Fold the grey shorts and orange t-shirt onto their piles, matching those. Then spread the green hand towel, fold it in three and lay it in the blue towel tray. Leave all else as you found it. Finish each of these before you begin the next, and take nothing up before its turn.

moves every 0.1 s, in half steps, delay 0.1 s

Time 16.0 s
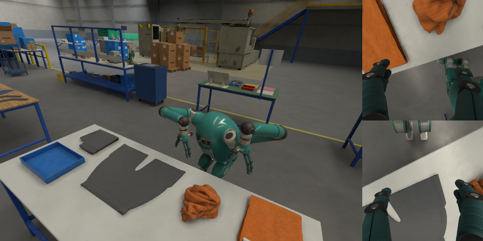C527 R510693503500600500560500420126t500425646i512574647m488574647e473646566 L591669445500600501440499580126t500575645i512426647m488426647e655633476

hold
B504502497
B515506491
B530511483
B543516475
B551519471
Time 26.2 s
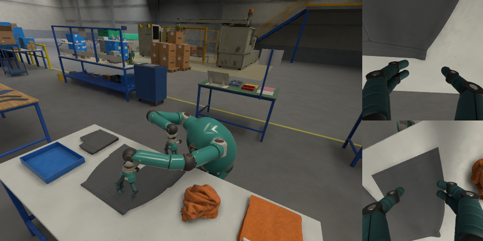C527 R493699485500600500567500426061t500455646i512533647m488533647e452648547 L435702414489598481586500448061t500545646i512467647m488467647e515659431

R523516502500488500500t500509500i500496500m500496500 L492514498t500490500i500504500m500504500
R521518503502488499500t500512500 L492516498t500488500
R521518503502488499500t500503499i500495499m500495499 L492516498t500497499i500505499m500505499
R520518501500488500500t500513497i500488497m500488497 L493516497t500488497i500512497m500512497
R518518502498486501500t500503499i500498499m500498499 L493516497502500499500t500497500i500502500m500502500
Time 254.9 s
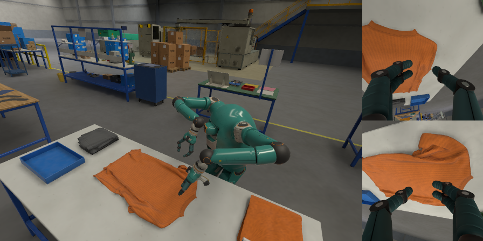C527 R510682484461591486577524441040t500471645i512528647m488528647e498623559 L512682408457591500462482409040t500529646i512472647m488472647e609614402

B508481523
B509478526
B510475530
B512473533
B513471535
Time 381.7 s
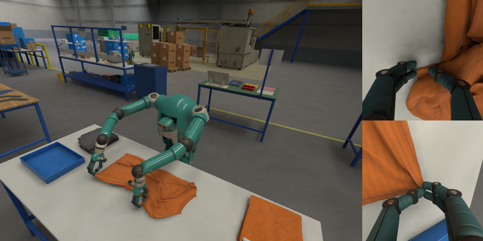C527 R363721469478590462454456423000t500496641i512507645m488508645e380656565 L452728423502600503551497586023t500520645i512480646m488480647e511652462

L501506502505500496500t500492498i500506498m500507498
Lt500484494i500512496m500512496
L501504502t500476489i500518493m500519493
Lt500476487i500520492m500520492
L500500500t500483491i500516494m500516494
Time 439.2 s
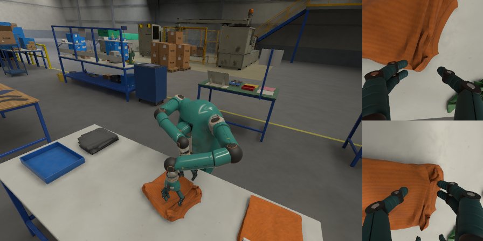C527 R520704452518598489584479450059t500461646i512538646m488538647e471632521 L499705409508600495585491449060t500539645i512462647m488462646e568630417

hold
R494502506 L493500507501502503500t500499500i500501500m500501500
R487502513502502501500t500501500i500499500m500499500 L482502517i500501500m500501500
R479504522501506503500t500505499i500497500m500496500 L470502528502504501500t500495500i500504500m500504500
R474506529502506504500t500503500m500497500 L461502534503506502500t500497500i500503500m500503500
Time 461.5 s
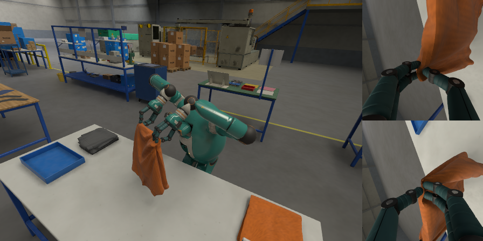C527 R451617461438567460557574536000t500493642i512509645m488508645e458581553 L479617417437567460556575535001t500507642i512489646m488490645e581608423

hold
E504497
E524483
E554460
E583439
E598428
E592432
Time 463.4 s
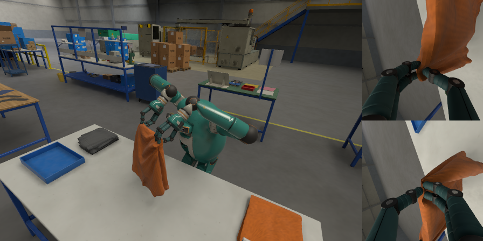C527 R456617461439568458556574539000t500493642i512509645m488508645e460581554 L486618419439567457555574538001t500507642i512489646m488490645e589608430

B456476546
Lm500520490 B450472554
B446469559
B445468560
B446468560
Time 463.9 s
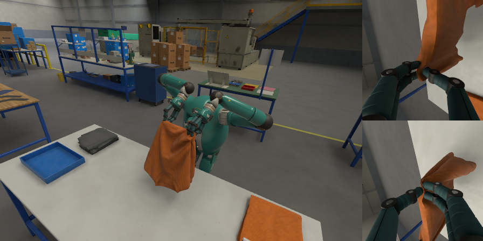C527 R490617475449567446546574549000t500493642i512509645m488508645e475581566 L527617440449567445546575548001t500507642i512489646m488490645e625607470

B449470557
Ri500480490 B454473552
B461478543
B469483534
B480489522
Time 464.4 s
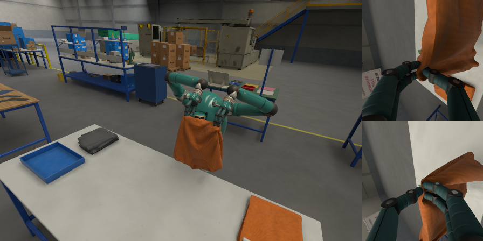C527 R516616493459567438537574556000t500493642i512509645m488508645e484581579 L559616465460566437536575556000t500507642i512489646m488490645e650608512

R498502494 L498502494 B491495510
hold
hold
hold
hold
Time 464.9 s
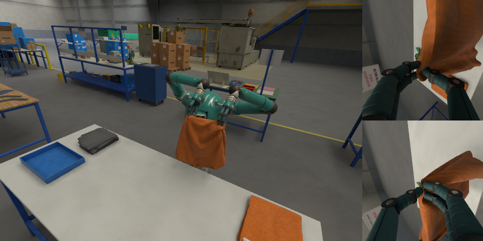C527 R517617493461567437536574557000t500493642i512509645m488508645e485581580 L561617466461567437536574557000t500507642i512489646m488490645e652608515

hold
hold
hold
hold
hold
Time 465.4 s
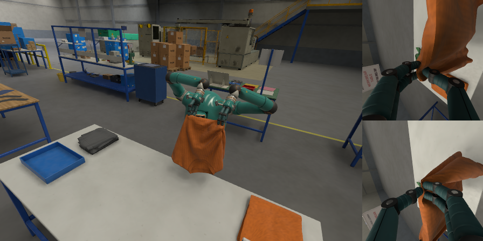C527 R518617494461567437536574557000t500493642i512509645m488508645e485581580 L562617466461567437535574557000t500507642i512489646m488490645e652607516

hold
R500500500 L500500500
hold
hold
hold
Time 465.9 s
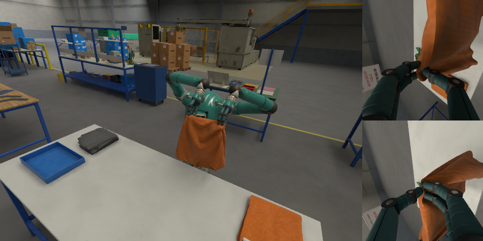C527 R518617494461567437536574557000t500493642i512509645m488508645e485581580 L562617466461567436535574557000t500507642i512489646m488490645e652608516

hold
hold
E495504
E476520
E445545
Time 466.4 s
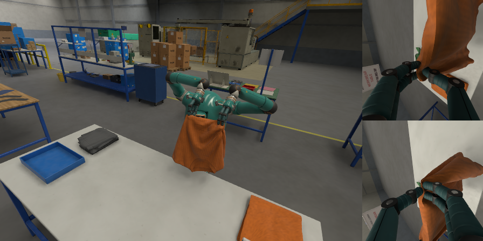C527 R518617494461567437536574557000t500493642i512509645m488508645e485581580 L562617466461567436535574557000t500507642i512489646m488490645e652608516

E416569
E401582
E408577
E435554
hold
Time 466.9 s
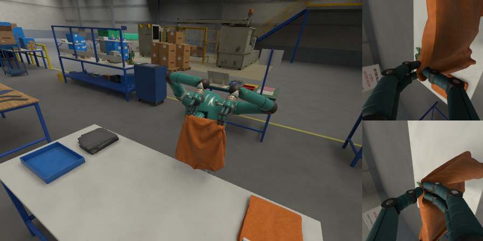C527 R518617494461567437536574557000t500493642i512509645m488508645e485581580 L562617466461567436535574557000t500507642i512489646m488490645e652608516

hold
hold
hold
hold
hold
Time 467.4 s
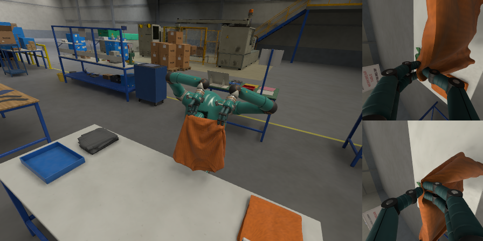C527 R518617494461567437536574557000t500493642i512509645m488508645e485581580 L562617466461567436535574557000t500507642i512489646m488490645e652607516

hold
hold
R496502509502500499500 L497502511502500499500
R492504521503500498500 L492504521503500498500
R486506534505500497500 L488506533505498497500
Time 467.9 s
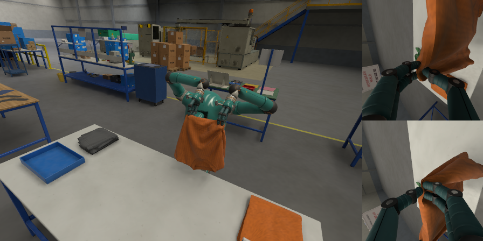C527 R517617496461568438536573558000t500493642i512509645m488508645e483581581 L561617468462568437536574557000t500507642i512489646m488490645e651607515

R482510544507498496500 L485510544507498496500
R479514550509498495500 L482514551510500496500
R479518553509498495500 L481516554510500496500
R479520553509500495500 L481518554510498494500
R479518553509500495500 L481520554510498494500
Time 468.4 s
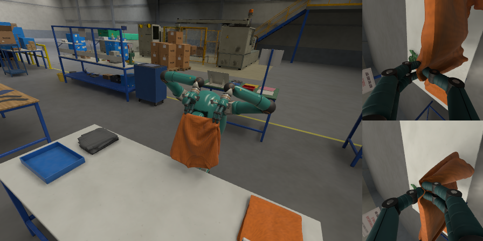C527 R512622509465574442539567563000t500494642i512507644m488507645e472581587 L557621482465574442538567563000t500507642i512489646m488490645e646606513

R479520553511498495500e464498529 L480522555511500495500
R480522552511498495500 L481522554511500495500i500521489
R482524551510500494500 L483524553510498494500
R482526551510500494500 L482526551510498494500
R479526550510500494500 L482528551510500494500
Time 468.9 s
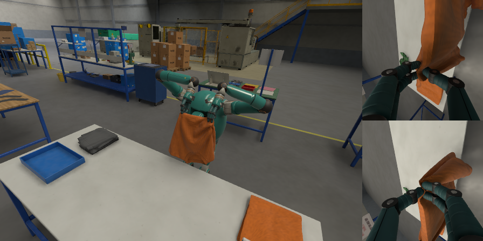C527 R506628523470580449541559569000t500494642i512507644m488507645e462582595 L552628497470581449541559569000t500507642i512489645m488490645e638604509

R482528551510500494500 L484528550510500494500
R484530550510500494500 L483530548511500495500e474490492
R483532548511500495500 L484532547511500495500
R483534548513500494500 L484534547512500493500
R483534545512500493500e476508526 L484536547512500493500
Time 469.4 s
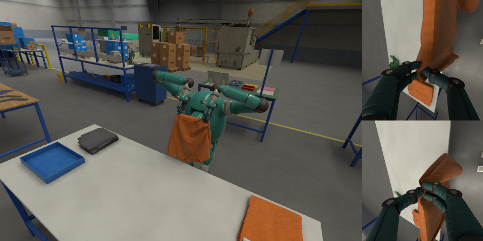C527 R502637537474587457544550575000t500494642i512507644m488507645e453585601 L548637510475587457544550575001t500508642i512489645m488490645e630602506

R486534542510500494500e476508526 L484534543511500495500
R488530538509500495500 L488530538510500496500
R492524529507500496500 L492524529507500496500
R494518520 L494518520505500497500
R497510511 L496510509
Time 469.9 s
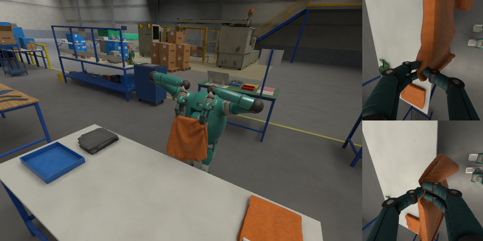C527 R499644546478590463546543578000t500494642i512507644m488507645e448588607 L545644519478590463546543578001t500508642i512489645m488491645e622602504

R498502504502502499500
L500500500
hold
hold
hold
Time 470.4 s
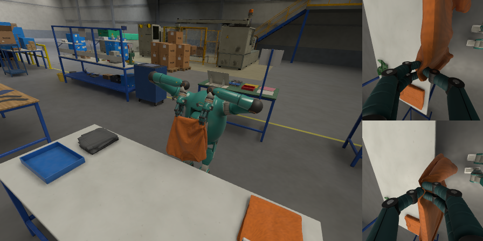C527 R499645547479591464547542578000t500494642i512507644m488507645e447588607 L545645519478591464546542578001t500508642i512489645m488491645e622602504

hold
L500498500
hold
hold
hold
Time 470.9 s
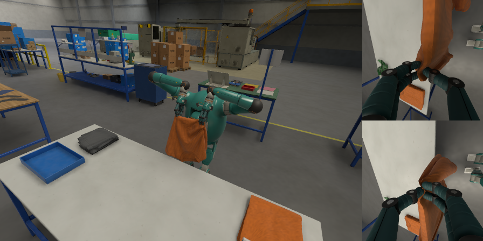C527 R499645547479591464547542578000t500494642i512507644m488507645e447588607 L545644519478591464546542578001t500508642i512489645m488491645e622602504

hold
hold
hold
hold
hold
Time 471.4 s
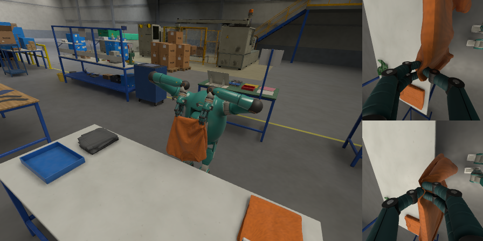C527 R499645547479591464547542578000t500494642i512507644m488507645e447588607 L545644519478591464546542578001t500508642i512489645m488491645e622602504

hold
hold
hold
hold
hold
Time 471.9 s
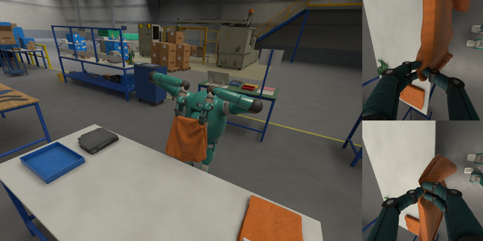C527 R499645547479591464547542578000t500494642i512507644m488507645e447588607 L545644519478591464546542578001t500508642i512489645m488491645e622602504

hold
hold
hold
hold
hold
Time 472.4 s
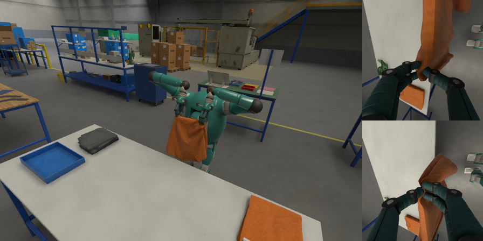C527 R499645547479591464547542578000t500494642i512507644m488507645e448588607 L545644519478591464546542578001t500508642i512489645m488491645e622602504

hold
R496502490 L496504490
R490506480 L490508480
R483512468501498502500 L483512468
R476516461 L476516461
R474522455 L473522456
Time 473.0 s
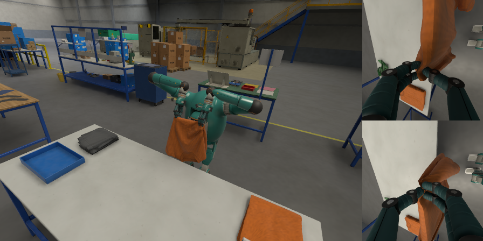C527 R496646542478591464546542578000t500494642i512507644m488507645e447591604 L542646514478591464546542578001t500508642i512489645m488491645e621605502

R473526453 L472526454
R473528453 L473530453
R473530456498500501500e496518486 L474534455498502501500
R474536457497500502500e499518484 L475536456
R476538458 L476540461498500501500
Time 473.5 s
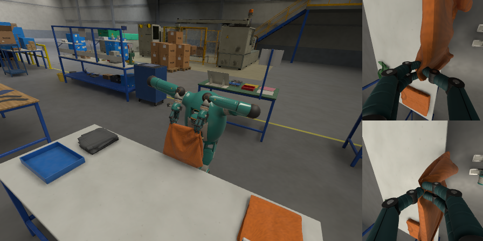C527 R488654529478591464546542578000t500494642i512507644m488507645e446597599 L534655502478591464547542578001t500508642i512489645m488491645e617612500

R478542460 L476542461
R476546461497500499500 L476546461498500501500
R477544463 L479546462497500502500
R477544463497500502500 L479544462
R479546462 L477546463
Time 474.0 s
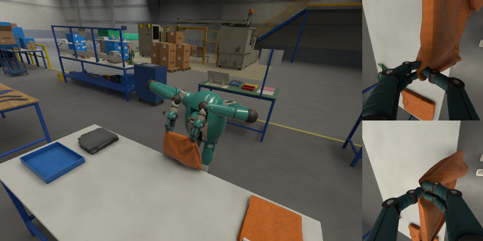C527 R482666519477590462546544577000t500494642i512507644m488507645e445605594 L528666491477590462546544577001t500508642i512489645m488491645e614619497

R476544461 L478546460498500501500e485520495
R478542460498500501500 L478544460497500502500
R475542459497500502500 L476540461
R475542459 L476540461498500501500
R475540459496500500500 L476540458497500502500
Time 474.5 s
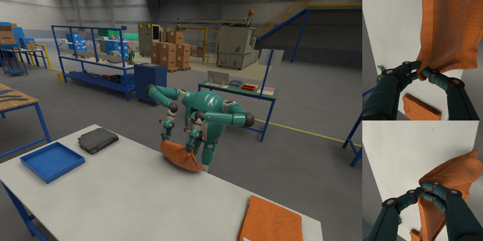C527 R475678508476589461545546577000t500494642i512507644m488507645e445613589 L521678480476589461546545576001t500508642i512489645m488491645e609626496

R476538458496500500500e507522481 L475540456
R475538456497500502500 L475540459497498502500
R475538456497500502500 L475538459495498503500
R474540457497500502500 L475538456
R474538457497500502500 L475540456497500502500
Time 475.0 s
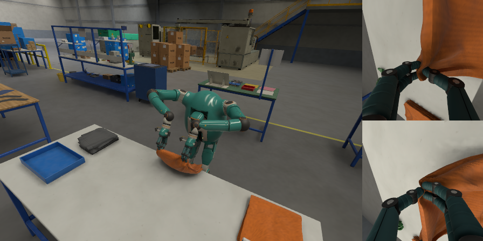C527 R469689496475587458544548575000t500494642i512507644m488507645e448621583 L514689469475587458545549575000t500508642i512489645m488491645e603633495

R475538459497500502500 L476538458
R474538457495500503500 L476540458497500502500e472520503
R475538456 L475540459
R476538458496500500500 L475538459497500502500
R476540458495500503500 L476542458497500502500
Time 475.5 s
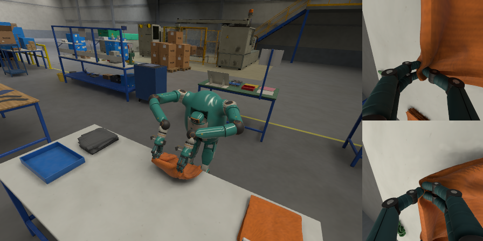C527 R462699484474586456544551574000t500494642i512507644m488507645e453630577 L507700457474586456544551574000t500508642i512489645m488491645e595640496

R474538457495500503500 L476540458495500503500
R474538457495500503500 L475538459495500503500
R475540459 L475540459495500503500
R476538458495500503500 L478540460495500503500
R478536460 L479536462
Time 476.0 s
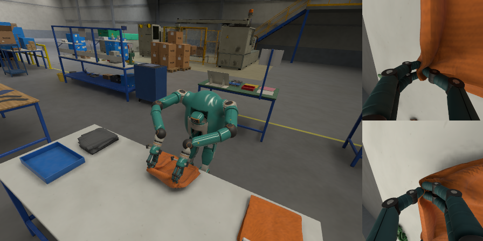C527 R455710473472584453542555572000t500494642i512507644m488507645e461642570 L501711445472584453543555572000t500508642i512489645m488491645e585648499

R481532465497500502500 L480532468497500502500
R483524473497500502500 L484526474
R488518481497500502500 L491518482
R494508490 L494508490498500501500
hold
